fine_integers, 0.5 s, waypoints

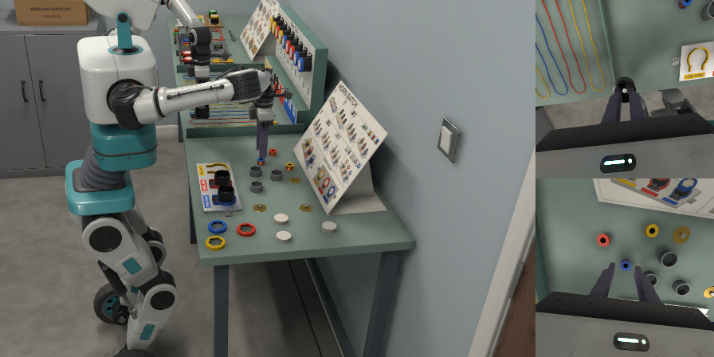R 486 -70 51, 0 0 -100, -14 -99 0, 46. L 329 141 131, 0 0 -100, -14 -99 0, 16. Base. Camera -80 -1683 937, 30 81 -50, 95 -32 5
48631,-7016,5114,-31324,2168,-25,4554,32887,14135,13129,31328,-2133,-36,1583,0,0,0

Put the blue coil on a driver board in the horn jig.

48609,-7131,2580,-31331,2169,-25,4554,32883,14137,13100,31330,-2130,-32,5511,0,0,0
